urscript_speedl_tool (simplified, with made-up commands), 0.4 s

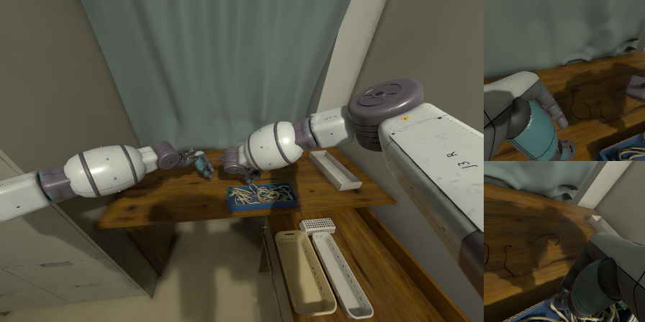R 52 572 614, 6 100 6, 71 -8 70, 0, tips 22 48 154, 25 66 156, 8 56 79. L -156 512 620, 51 86 1, 1 0 -100, 11, tips 21 -36 153, 23 -80 155, 9 -54 93. Base. Head 0 36. Camera 750, 0 58 81, 100 0 0

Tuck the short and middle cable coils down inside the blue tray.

right: speedl(in_tool([-0.016, -0.007, 0.006, 0.00, 0.04, -0.48]), a=5)
right: rq_move(255)
right: set_thumb([0.000, 0.000, 0.000])
right: set_index([0.000, 0.000, 0.000])
right: set_middle([0.000, 0.000, 0.000])
left: speedl(in_tool([0.000, 0.000, 0.000, 0.00, 0.00, 0.00]), a=5)
left: rq_move(231)
left: set_thumb([0.000, 0.000, 0.000])
left: set_index([0.000, 0.000, 0.000])
left: set_middle([0.000, 0.000, 0.000])
set_base([0.000, 0.000, 0.000])
set_head([0.00, 0.00])
